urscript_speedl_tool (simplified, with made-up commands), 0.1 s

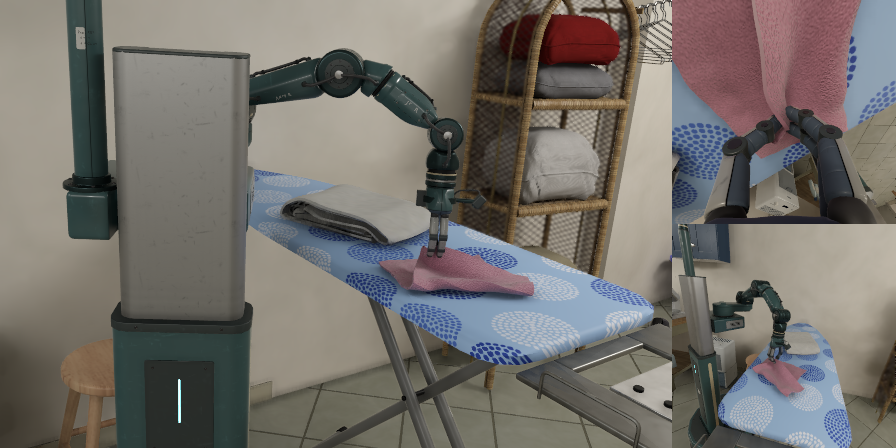R 220 425 1279, 0 99 -11, -2 -11 -99, 0, tips 0 -8 122, 10 6 124, -10 8 123. Camera 1385, 2 29 96, 100 -6 0

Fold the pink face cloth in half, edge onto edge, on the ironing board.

speedl(in_tool([-0.050, -0.038, -0.002, -0.02, -0.01, -0.13]), a=5)
rq_move(255)
set_thumb([0.000, 0.000, 0.000])
set_index([0.000, 0.000, 0.000])
set_middle([0.000, 0.000, 0.000])
